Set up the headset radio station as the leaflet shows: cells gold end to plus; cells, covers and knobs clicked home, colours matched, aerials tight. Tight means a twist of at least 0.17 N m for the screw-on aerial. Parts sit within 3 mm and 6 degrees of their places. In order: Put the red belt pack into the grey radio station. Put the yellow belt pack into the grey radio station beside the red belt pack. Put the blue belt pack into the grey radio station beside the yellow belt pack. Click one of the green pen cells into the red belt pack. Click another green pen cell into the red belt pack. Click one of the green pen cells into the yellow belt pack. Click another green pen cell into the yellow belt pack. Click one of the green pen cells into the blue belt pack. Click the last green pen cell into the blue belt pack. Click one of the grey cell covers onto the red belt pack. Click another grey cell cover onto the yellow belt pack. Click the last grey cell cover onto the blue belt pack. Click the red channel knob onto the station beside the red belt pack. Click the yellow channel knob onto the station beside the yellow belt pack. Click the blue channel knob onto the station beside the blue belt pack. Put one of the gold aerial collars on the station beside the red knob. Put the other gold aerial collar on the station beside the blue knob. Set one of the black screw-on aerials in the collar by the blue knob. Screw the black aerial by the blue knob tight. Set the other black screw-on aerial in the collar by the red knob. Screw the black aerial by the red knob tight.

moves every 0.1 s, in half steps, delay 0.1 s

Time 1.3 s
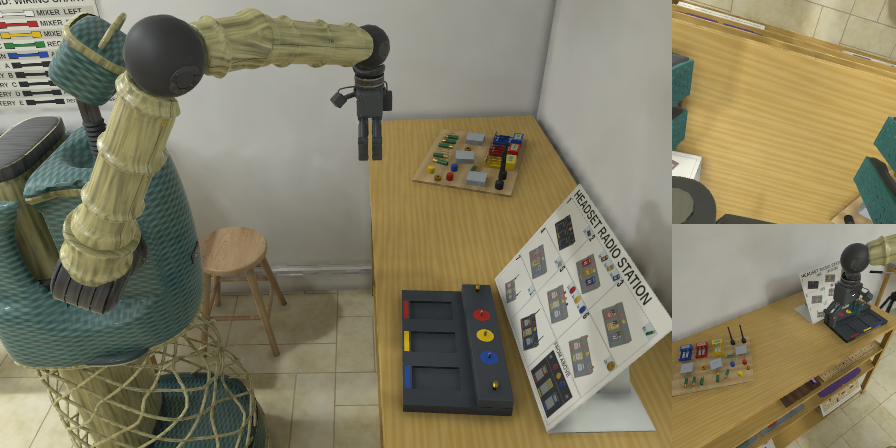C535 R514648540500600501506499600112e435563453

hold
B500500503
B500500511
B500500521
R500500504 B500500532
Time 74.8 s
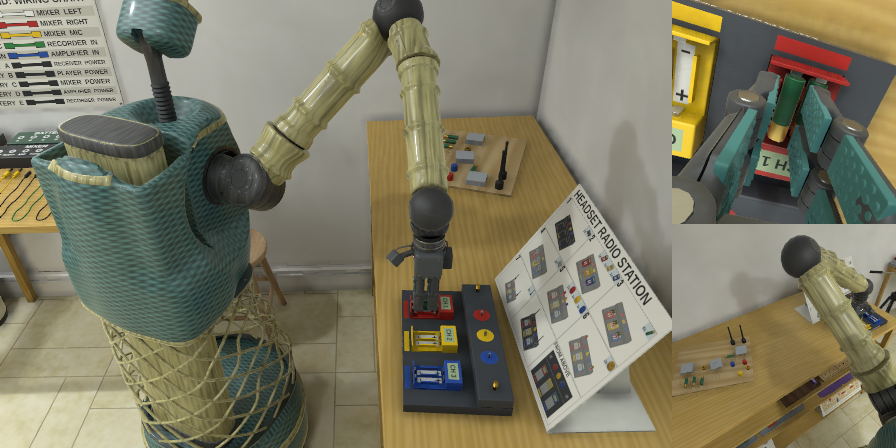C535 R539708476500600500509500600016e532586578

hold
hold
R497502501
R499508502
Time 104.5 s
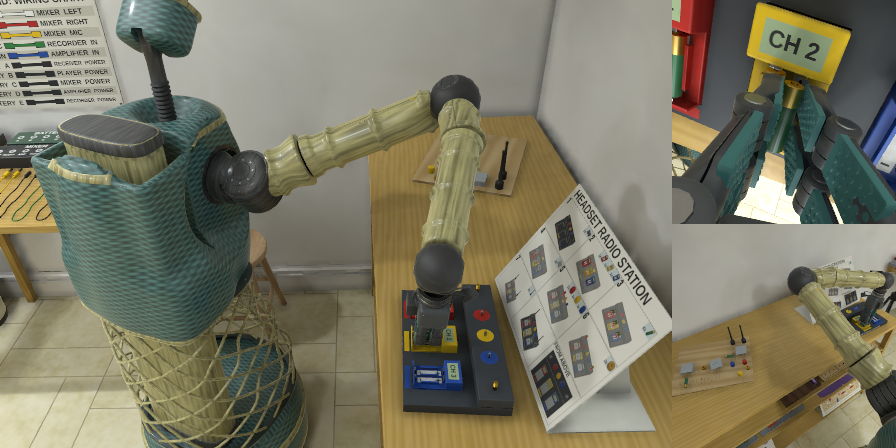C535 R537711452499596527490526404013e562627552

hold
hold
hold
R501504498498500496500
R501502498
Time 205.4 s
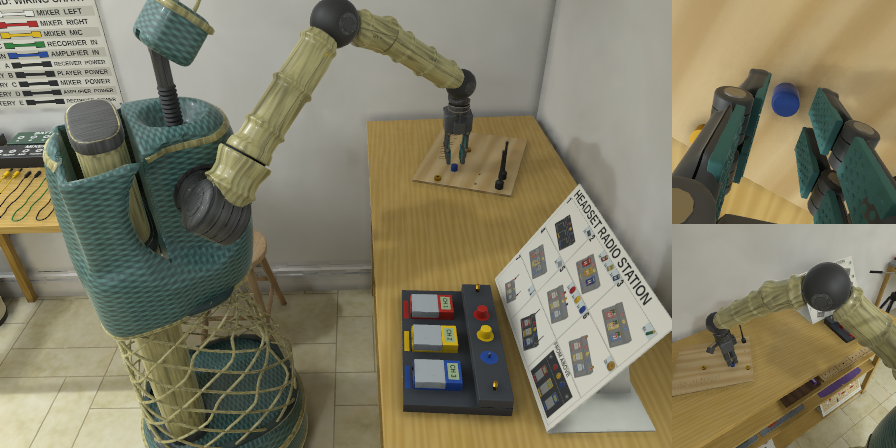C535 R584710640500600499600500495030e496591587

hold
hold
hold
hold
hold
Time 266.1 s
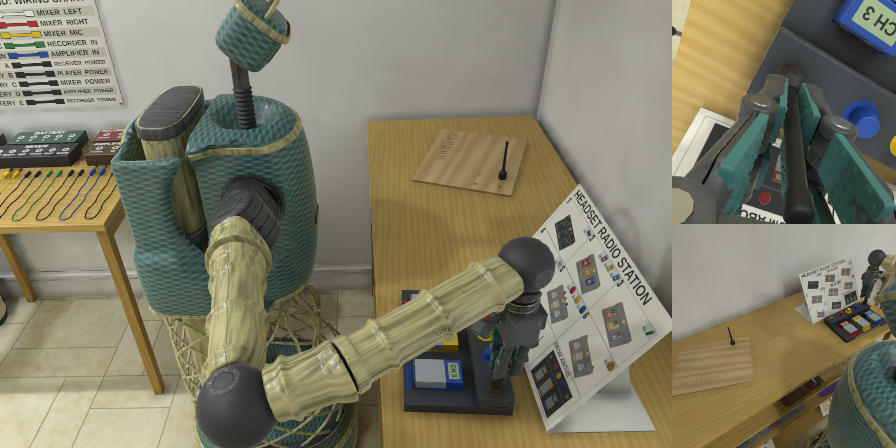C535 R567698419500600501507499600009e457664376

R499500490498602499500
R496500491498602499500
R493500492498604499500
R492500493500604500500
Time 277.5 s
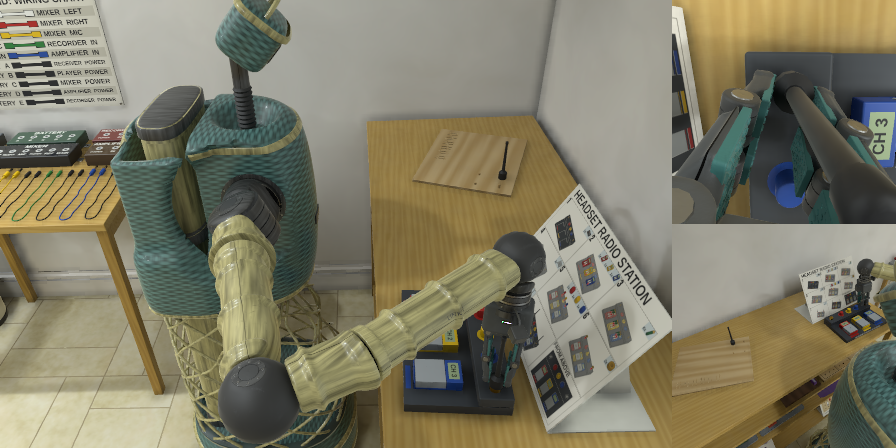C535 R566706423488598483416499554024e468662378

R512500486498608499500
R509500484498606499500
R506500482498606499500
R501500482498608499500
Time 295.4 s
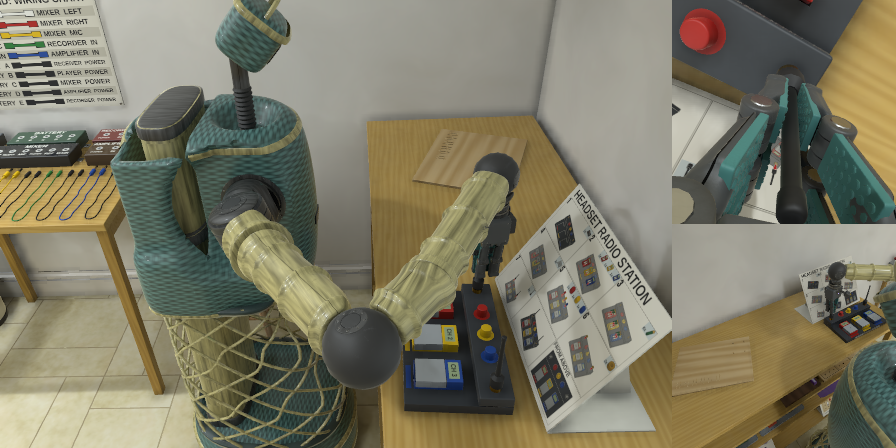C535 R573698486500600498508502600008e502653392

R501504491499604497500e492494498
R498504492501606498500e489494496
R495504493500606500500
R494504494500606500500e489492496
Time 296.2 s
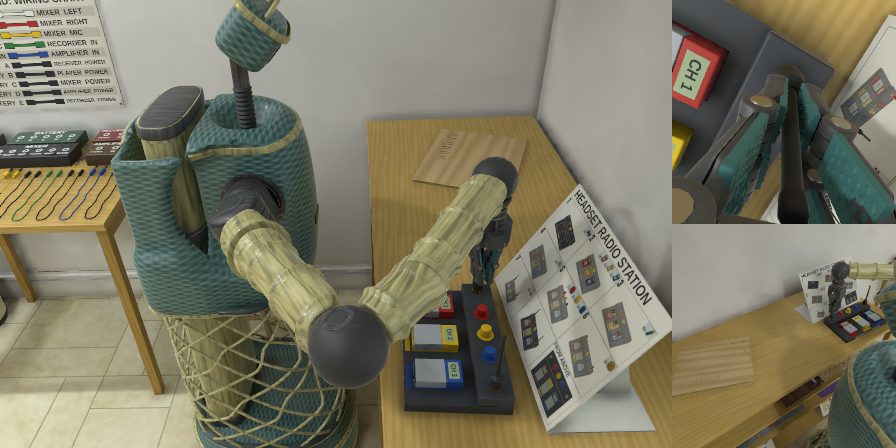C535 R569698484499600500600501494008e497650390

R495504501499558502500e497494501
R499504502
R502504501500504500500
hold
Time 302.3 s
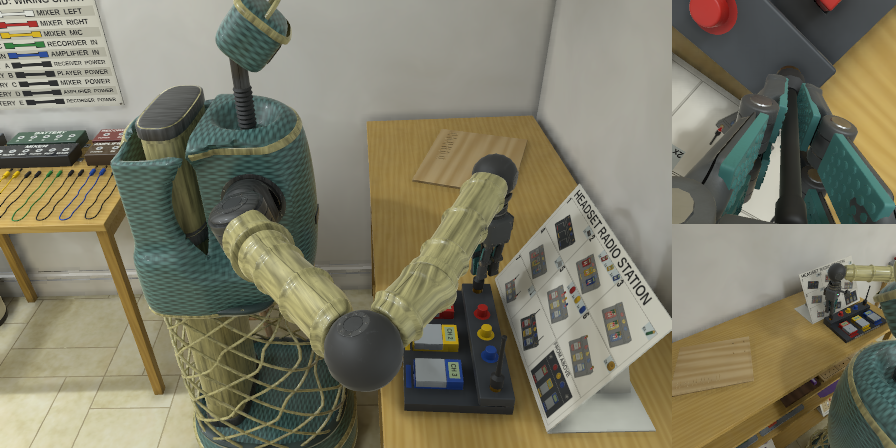C535 R573699487501600499484501599009e502653392

R502500489500606500500e492492498
R499498490498606499500e492490498
R496498491498604499500e490492497
R493498492498602499500e490494497
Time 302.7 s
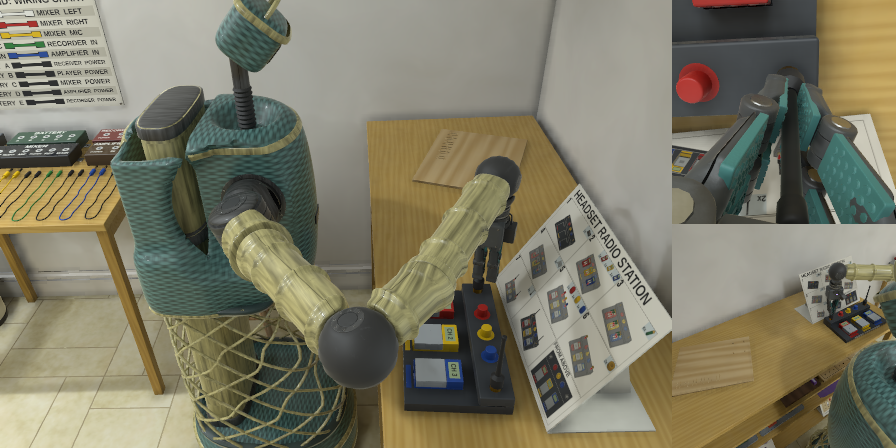C535 R572699485500600498558502581009e500652391

R492500493500604500500e489492496
R490500494500602500500e487492495
R489500496500602500500e488490497
R488500500500602500500e489494496
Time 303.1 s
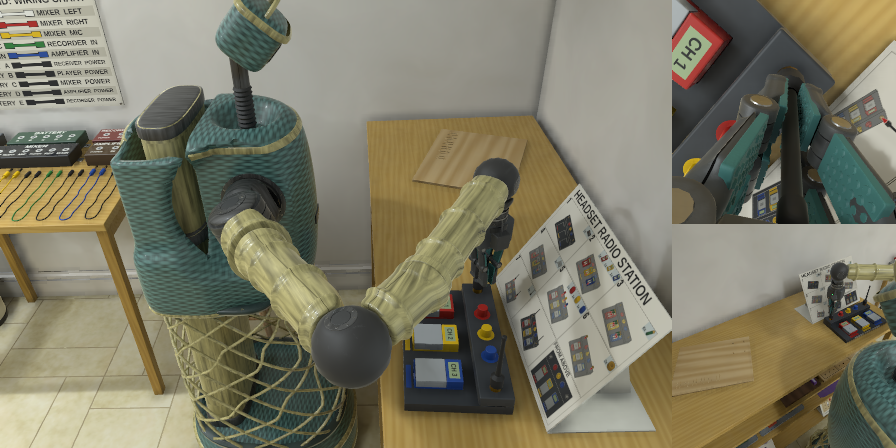C535 R570699484499600499598501518008e497650390

R490498501500580500500e494494499
R496498500499538502500
R497498501499510502500
hold
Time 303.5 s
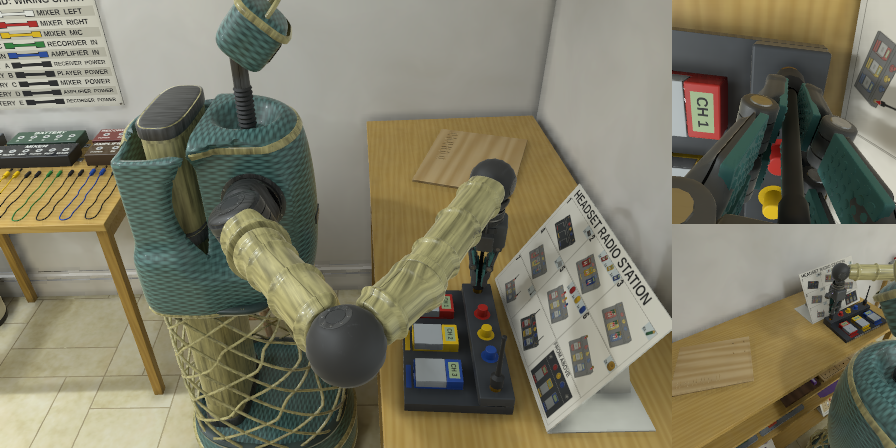C535 R569699484498600499596501472009e496649390

hold
R504498498500456500513
R508498498500414500500e506510501
R511498502499398502500
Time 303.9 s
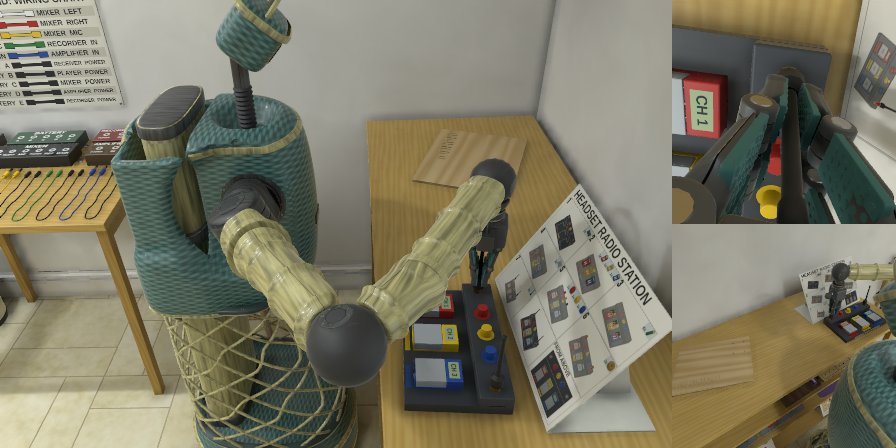C535 R570699483499600499600501492017e497650390

R513502505499396502500e517506507
R512500507500398500500e515510506
R508500507500398500500e511510504
R507500508500398500500e511508504
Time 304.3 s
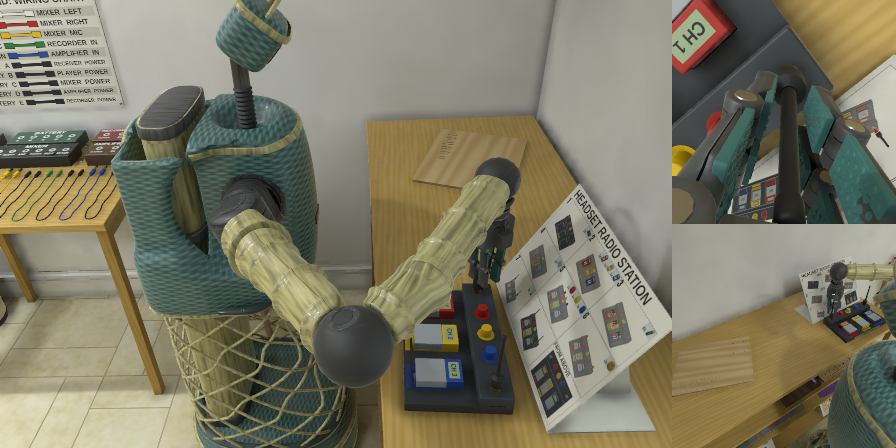C535 R572699484499600498577502564022e500651391

R506500513500396500500e513508505
R504500514500394500500e510508503
R502498513498394499500e510508503
R499498513498394499500e508506502
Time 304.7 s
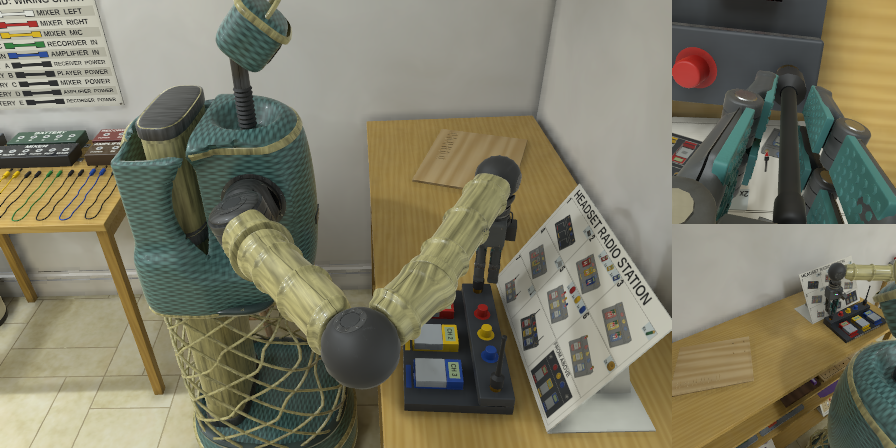C535 R573699487501600498508501600022e502653392

R496500514500394500500e506510501
R493500512500392500500e501510498
R492500509500394500500e499510497
R491500508500394500500e502510501
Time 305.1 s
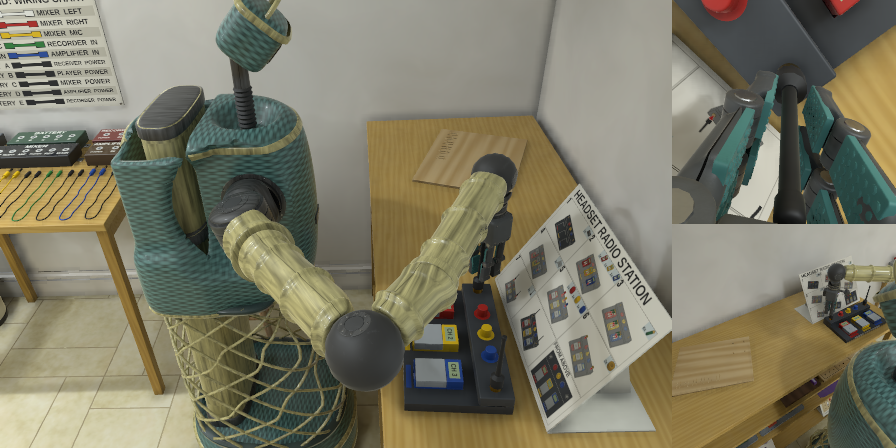C535 R572699489502600499434502575022e503655392

R491500508499394502500e501510498
R488498505500396500500e498510499
R487500502500398500500e494514494
R487500499500398500500e492514493
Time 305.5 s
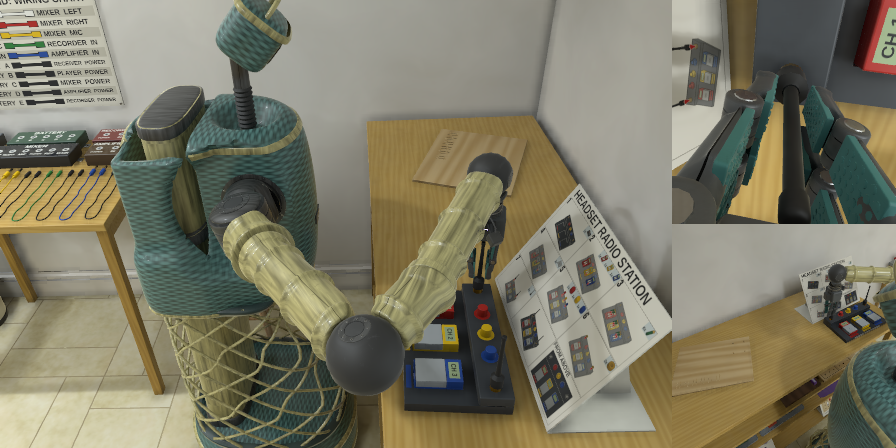C535 R570699490502600501400502507022e502658391

R489500498500398500500e495510497
R490498497500400500500e493508496
R490498494500398500500e493510496
R491500492499398502500e494512494
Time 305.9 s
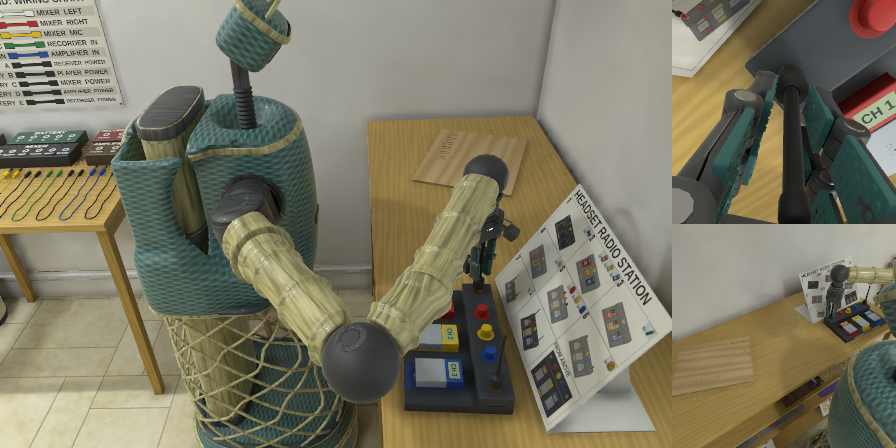C535 R568699490501600502423502436022e501660390

R494502490499398502500e497508498
R499500490500398500500e497510498
R499498490500398500500e496514495
R500500488500398500500e497508498
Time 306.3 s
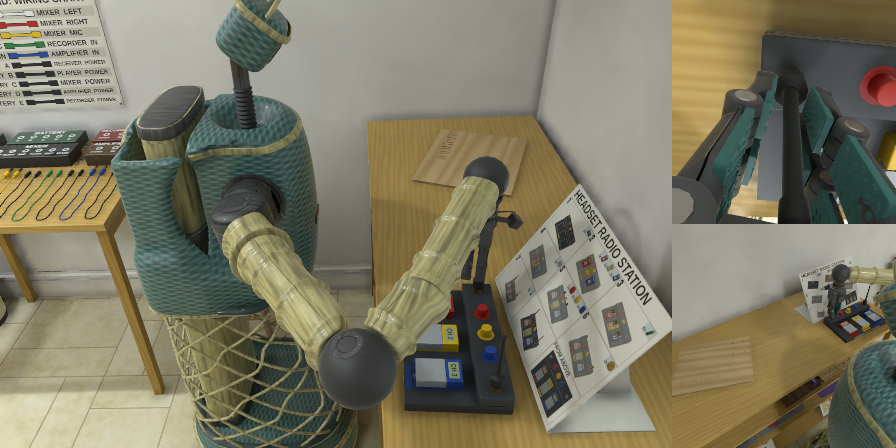C535 R567699487499600502490502401022e500662389

R502500489500398500500e498508499
R503498490500398500500e502510501
R504500493500422500478e502506501
R504500498500462500500e502502501
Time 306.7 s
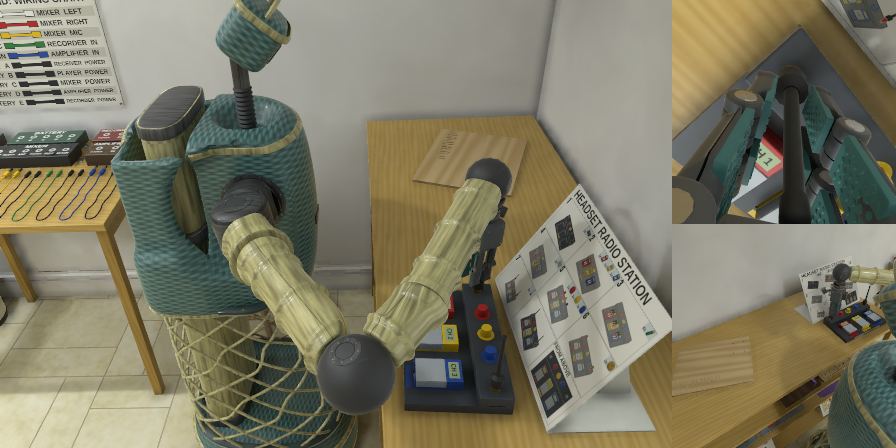C535 R567699485498600501560502420021e499664389

R500498500498490499500
R499498502
R499498502500500500500
hold
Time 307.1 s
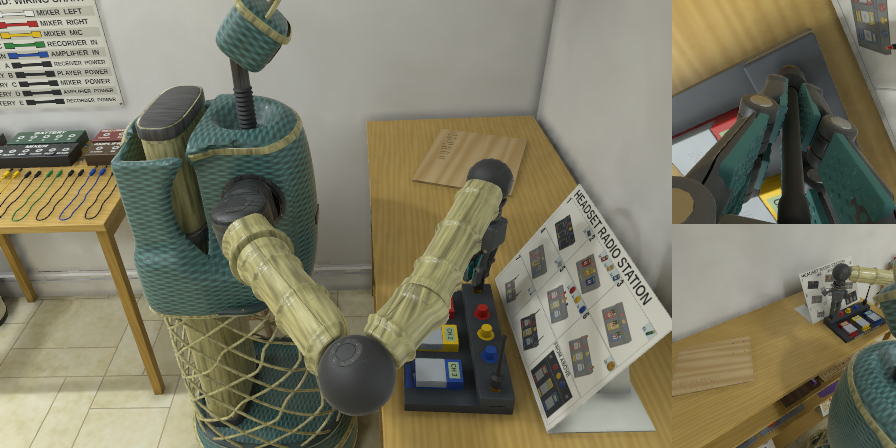C535 R567699484498600500568502426009e500664389

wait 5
R496498507500542500500
R493498512500586500500e498492499
R495498513500602500500e500494500
R496498514501602498500e498492499
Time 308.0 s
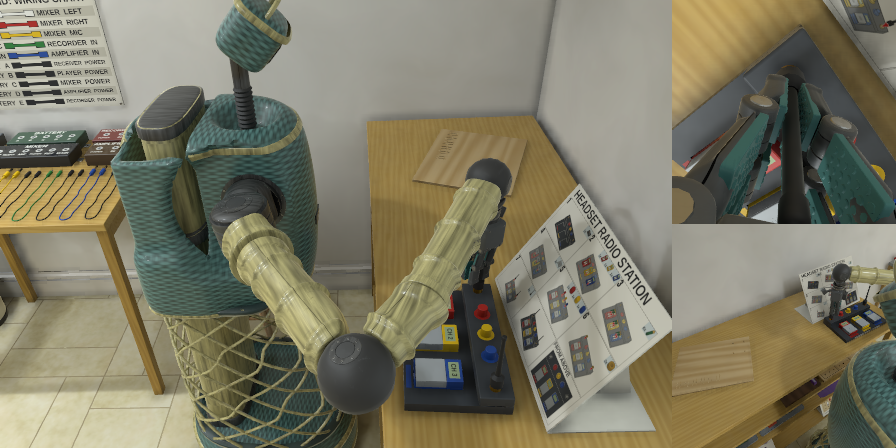C535 R567699486498600501533501406009e500663389

R498498515501602498500e500490500
R501498514502602501500e505494503
R504498514502602501500e505492503
R505498512501600498500e506488506
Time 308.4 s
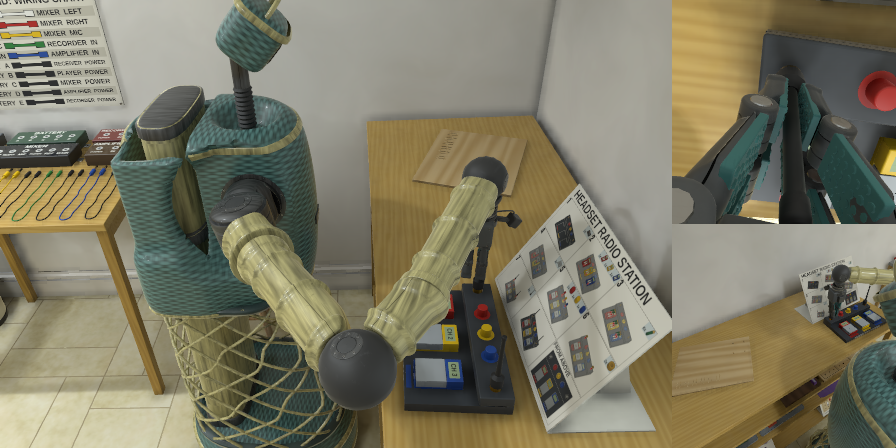C535 R567699488499600501458501409009e501661390

R507498511501602498500e503490502
R508498509501602498500e505492503
R509498508500602500500e507488504
R510498506500602500500e505486503
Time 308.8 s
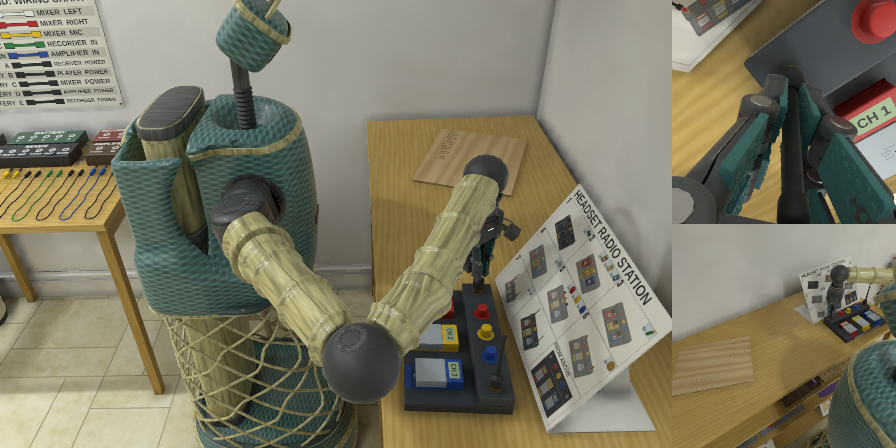C535 R568699490501600501407501463009e502658391

R510498503501602498500e502486504
R512498500501604498500e502490504
R511498497501606498500e502492504
R509498496500604500500e502488504
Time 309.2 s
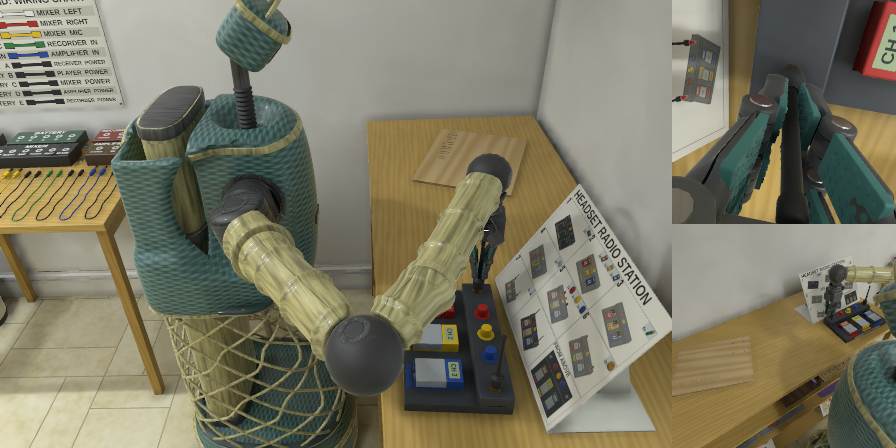C535 R571699490502600500408501539009e503656392

R508498493500606500500e499486502
R507498492500608500500e499490502
R503498490500608500500e496492500
R502498489498606499500e496490500
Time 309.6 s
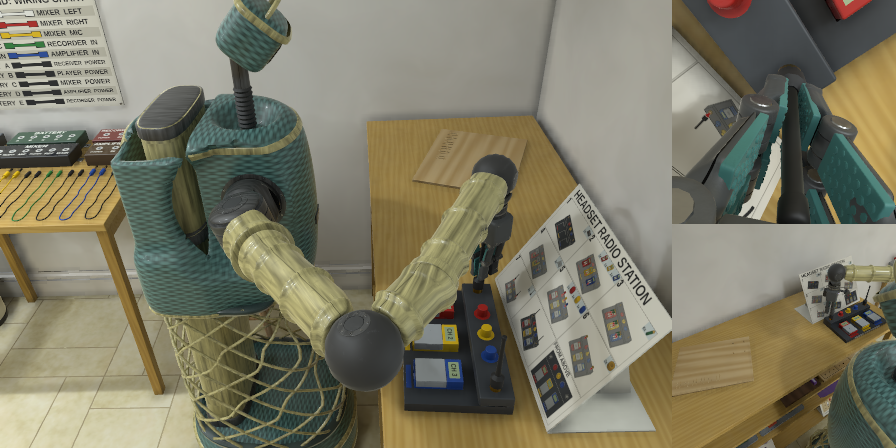C535 R573699488501600499464501593009e502654392

R499498490498606499500e494490499
R497498489500608500500e490492497
R494498490500606500500e490494497
R492498491500604500500e489494496
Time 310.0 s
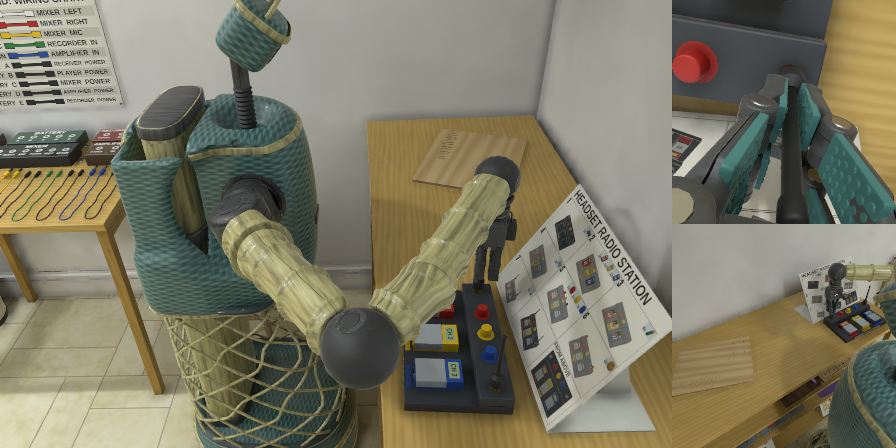C535 R573699485500600499541501591009e500652391

R491498492500602500500e487492495
R489498496500602500500e491490499
R488498497499602502500e490490497
R487498499499600502500e492492498
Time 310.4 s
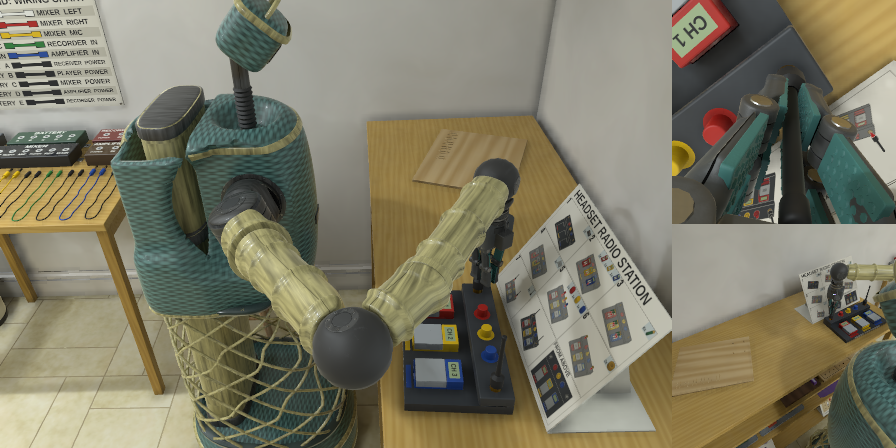C535 R571699484499600499593501536009e498650390

R487498502500602500500e490492497
R489498503500580500500e494494499
R494498503502538501500
hold
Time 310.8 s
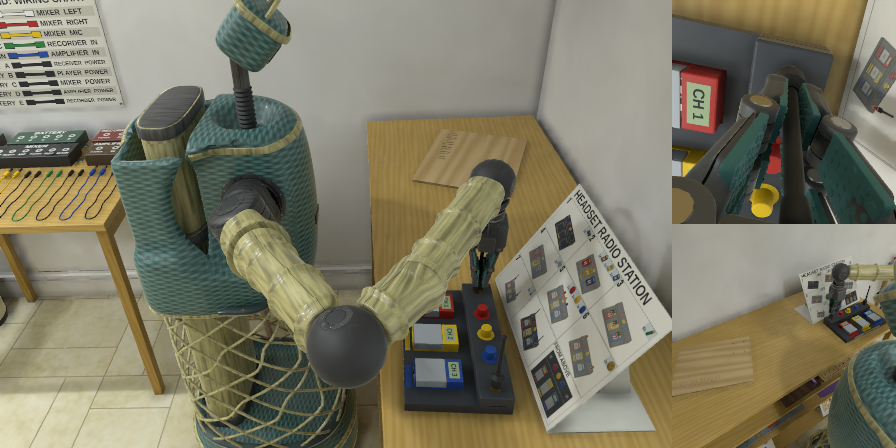C535 R569699484499600499596501474009e496649390

hold
R503496499507460500529
R508496498514422496500
R511498497517406498500e488526489
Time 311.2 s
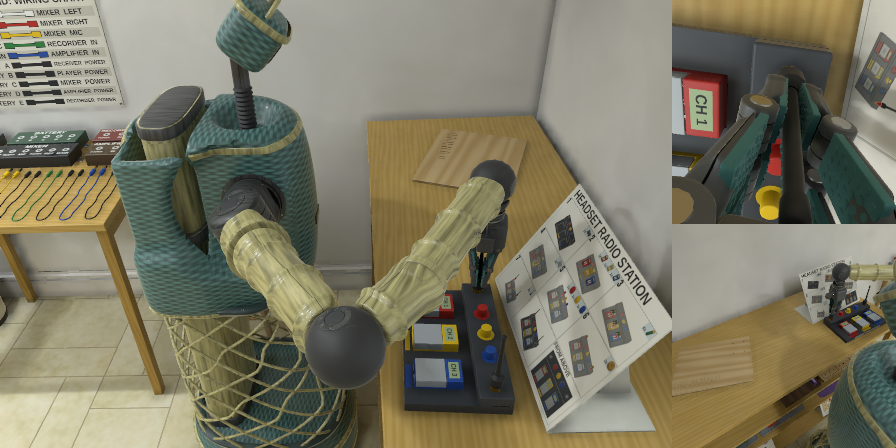C535 R569699483499600503600501492017e494651388

R514502499517404503500e505524499
R517504503515406506500e521516508
R515502506513404510500e532514512
R513502510510402510500e547506522
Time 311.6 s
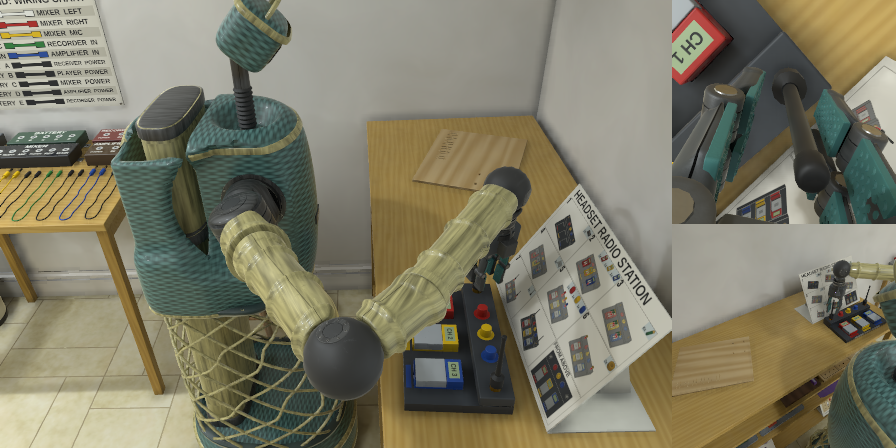C535 R572699483491599512581500559038e498655389

R513506514507396508500e552504525
R511508518502390504500e555500529
R504510521500388500500e552502530
R499510522498388499500e545504526
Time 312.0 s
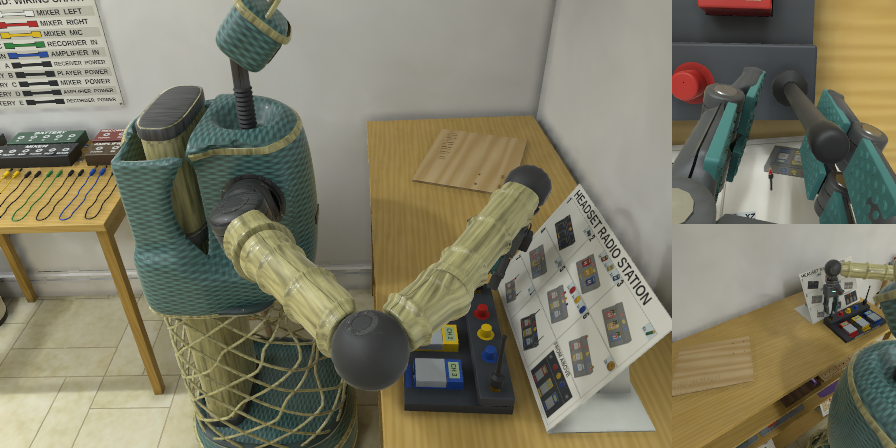C535 R575701486479598504515500599038e509655395

R495510520498388499500e539502525
R492510518500388500500e528502519
R488508516500388500500e517504510
R485510514498386499500e510504506
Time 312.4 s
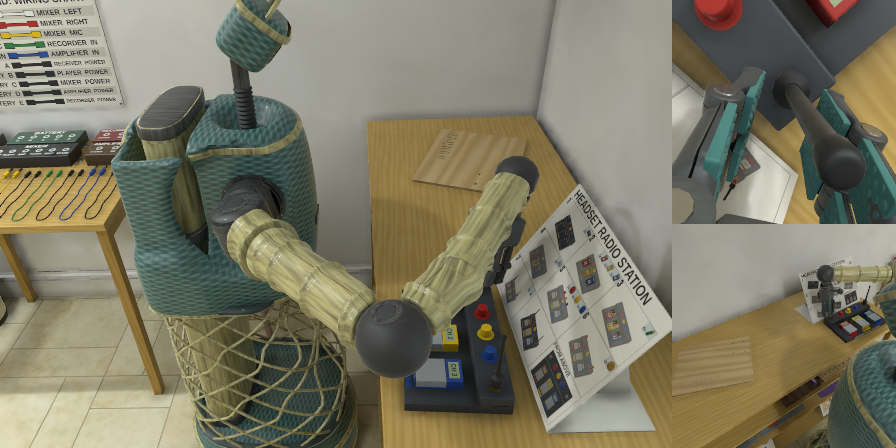C535 R573703490484598487436499577038e515656399

R482510511498388499500e499508497
R480510507500388500500e489512491
R480508502500390500500e478510485
R482506499500394500479e469514478
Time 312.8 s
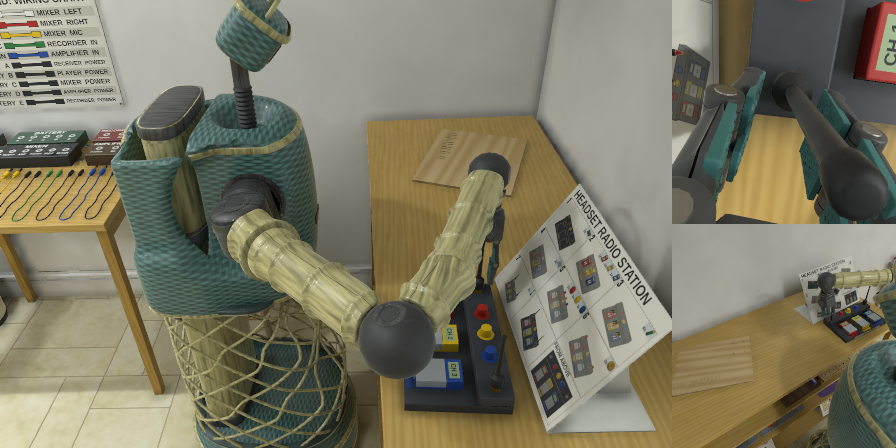C535 R570705492500598479400500503038e513658398

R488502497499428502500
R494500499500472500500
R499500502500496500500
hold
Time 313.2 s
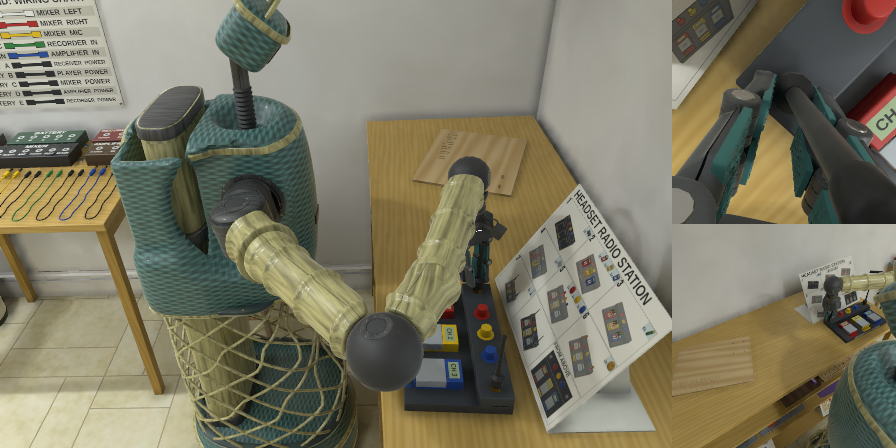C535 R568706492508598481408500461023e510659395

hold
R507500504500546500490
R516500505500590500500e530492520
R520500502500606500500e528496519
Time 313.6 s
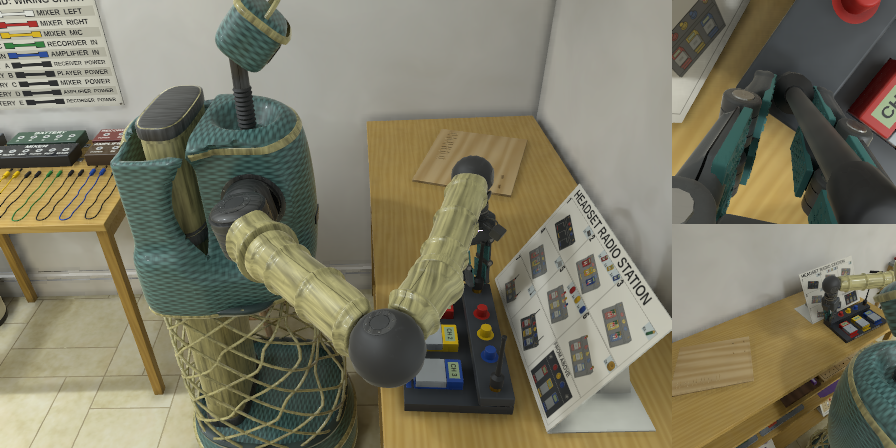C535 R569706492501598479400500494023e513658398

R520500498500606500500e522500515
R517500494500606500500e511498509
R517500491500606500500e498496499
R514500487501606498500e488496493
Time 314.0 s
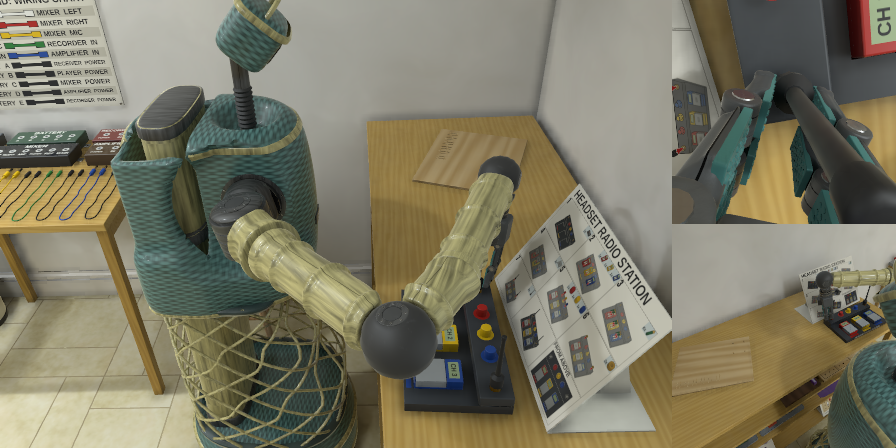C535 R573706491486598484426500567023e516658400

R511500485501608498500e478502485
R507500483500608500500e473504482
R505500484500602500500e466502478
R502500485500586500500e465502477
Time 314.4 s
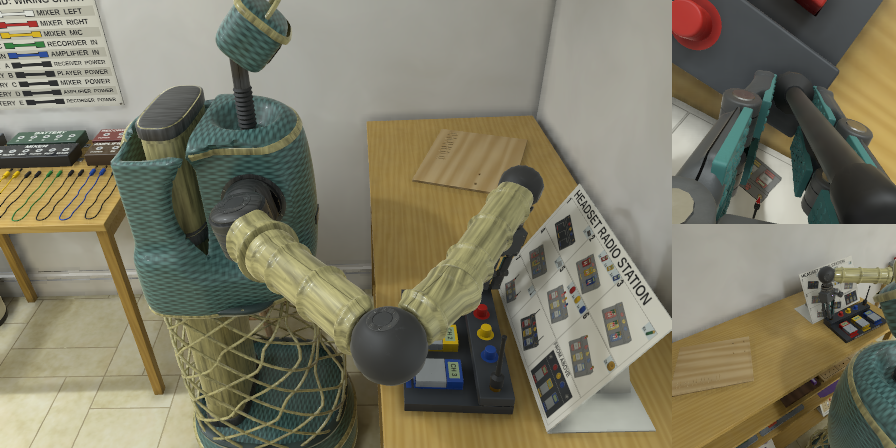C535 R575706487479598499496500600023e510658396

R500500488498568499500e468502479
R499500490498560499500e472500484
R498500492500558500500e471502483
R496500491500558500500
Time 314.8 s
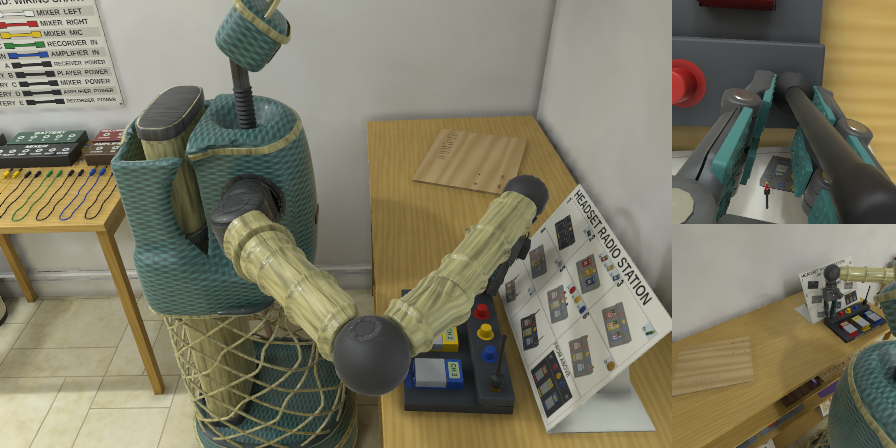C535 R574706485481598509542500591024e504658392

R495500493498556499500
R501500503500488500500e507500504
hold
hold
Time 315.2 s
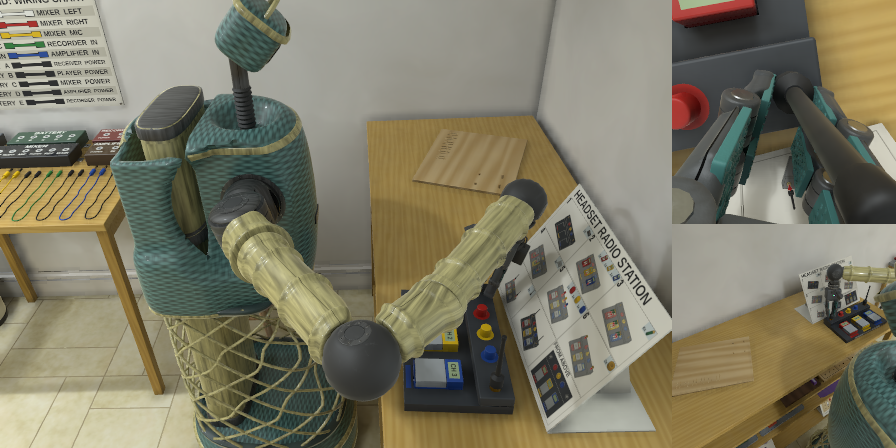C535 R574706485481598510547500588024e503658391

hold
hold
R499500497500518500500
R498500496500534500500
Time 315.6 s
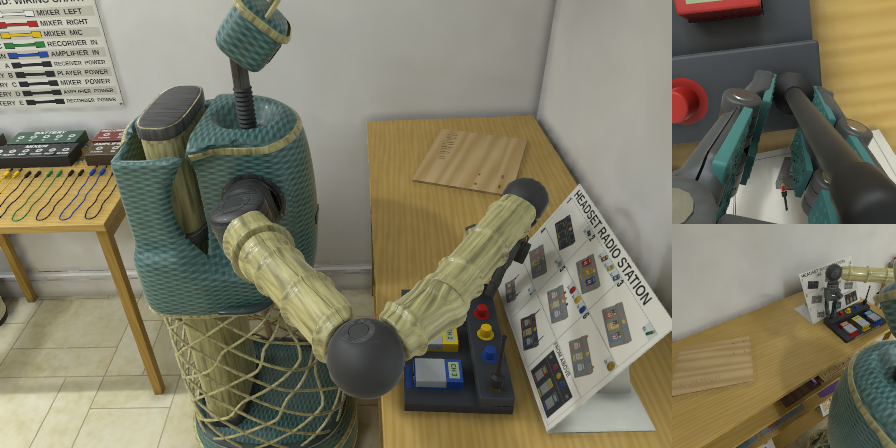C535 R574706484481598511551500586024e502658391

R498500496501528498500
hold
hold
R502500501500502500516
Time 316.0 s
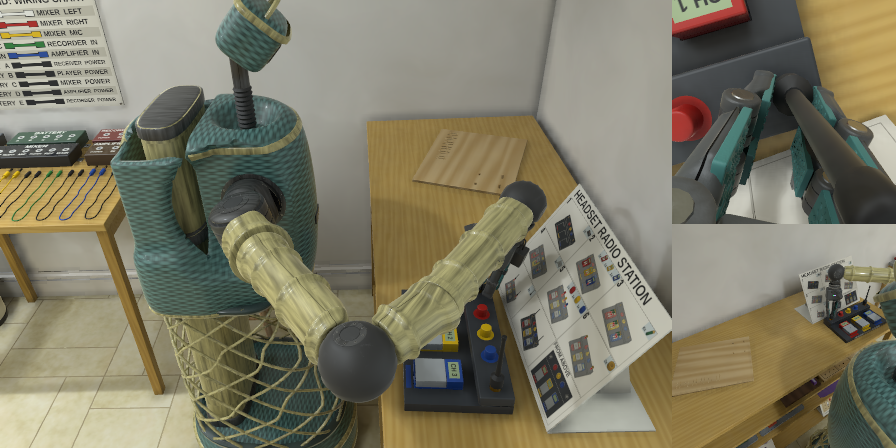C535 R573706484483598514561499580024e500658390

hold
hold
hold
hold
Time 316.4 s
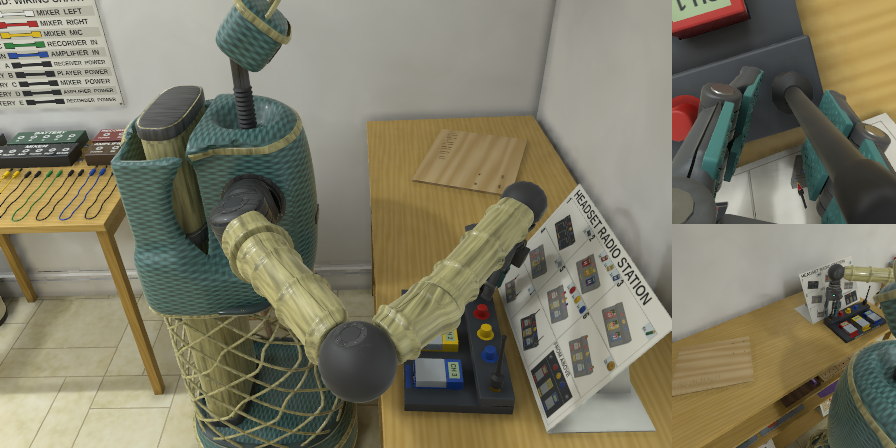C535 R574706484483598514561499579040e500658390

hold
R500484500
R500466500e504494505
R499440502e502486504
R496420502498500499500e503472506
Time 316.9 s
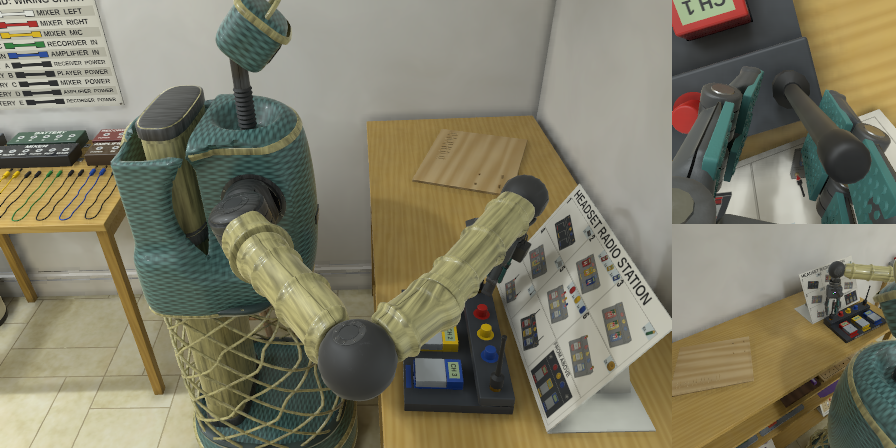C535 R574699484483598514561499579040e500656390

R490402506494500494500e500460507
R480394511490500490500e498454508
R469394517489500487500e493452508
R462398522487500486540e494448510
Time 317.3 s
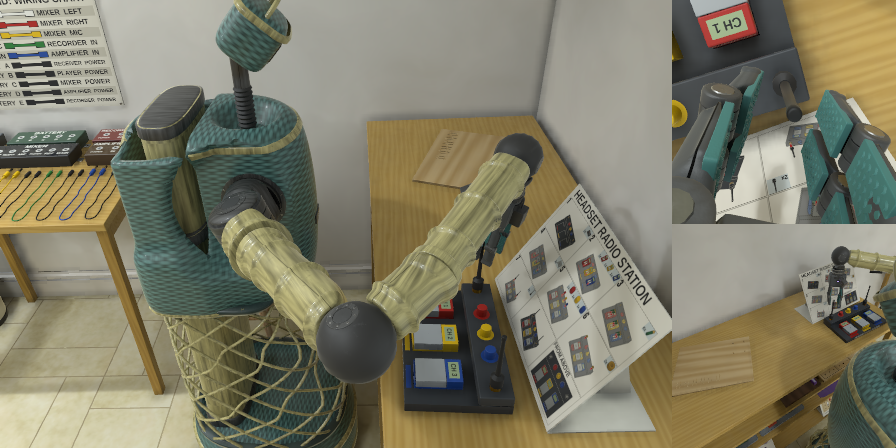C535 R570677486490599508561499579040e499647392

R453406526487500486500e494452510
R451422529489500487500
R459462523493500492500e487462506
R474500513497500498500e481470501
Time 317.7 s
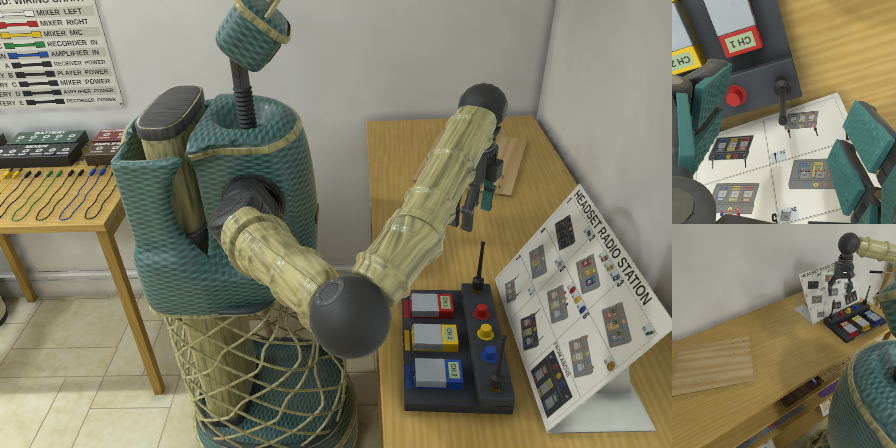C535 R560661491500600501561499579080e497637394

R488512505e487484499
R496506502500500500500
hold
hold
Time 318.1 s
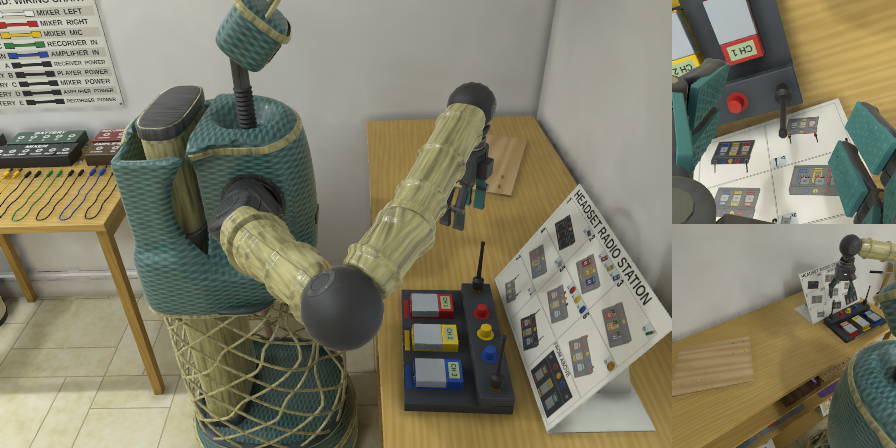C535 R558663492501600500561500579080e495635394

hold
hold
R502500501
hold
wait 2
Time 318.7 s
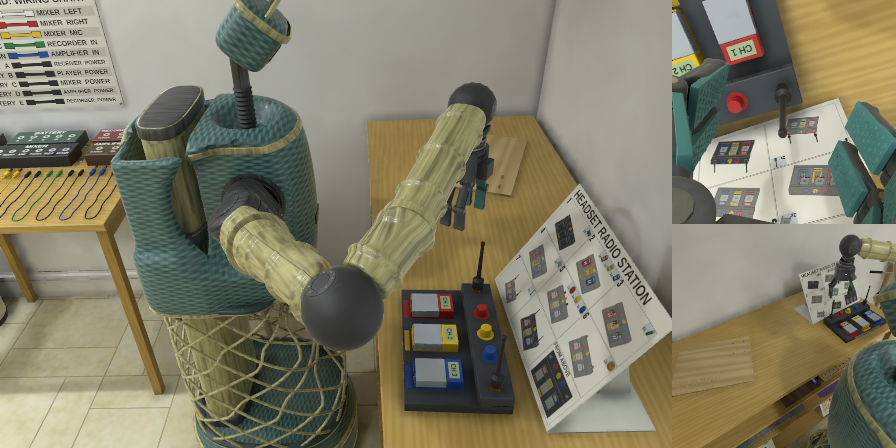C535 R558663491500600500561500579080e496635394

hold
hold
hold
hold
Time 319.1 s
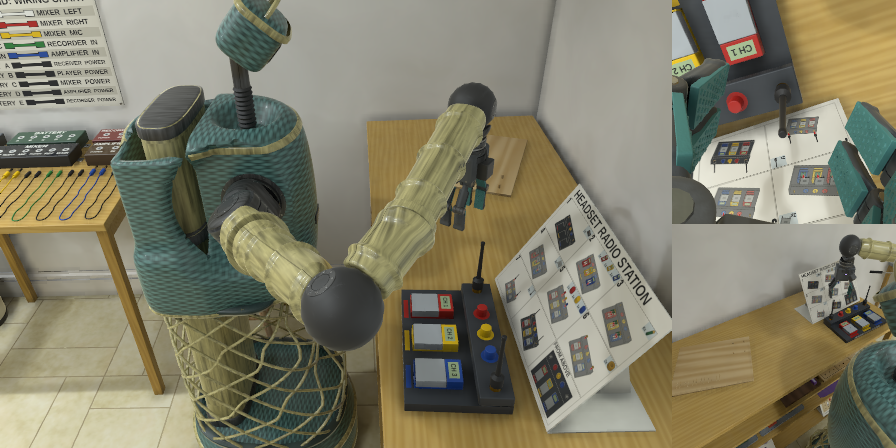C535 R558663491500600500561500579080e496635394

hold
hold
hold
hold
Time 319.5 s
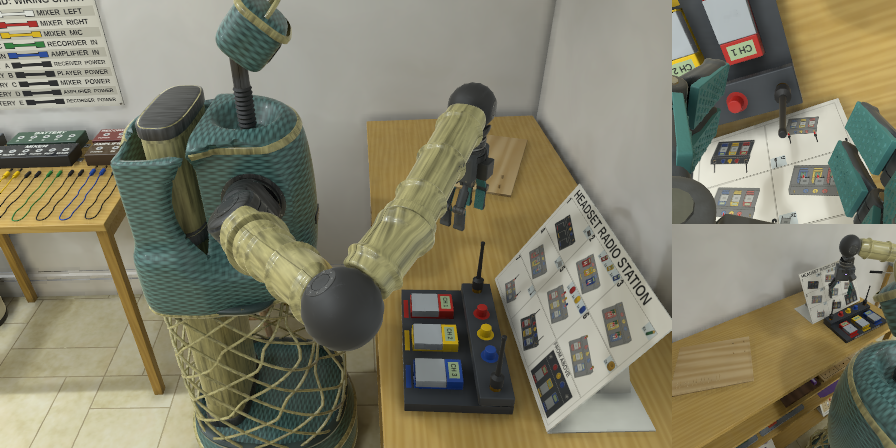C535 R558663491500600500561500579080e496635394

done
